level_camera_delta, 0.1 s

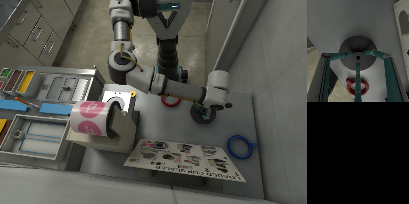R 196 831 316, 0 100 0, -89 0 -46, 32, tips 0 -22 198, 21 12 199, -19 12 198. Base. Camera 887, -8 91 41, 100 9 0

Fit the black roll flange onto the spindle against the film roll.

R492495501498500501485t500523492i468480485m531483486 B500500500
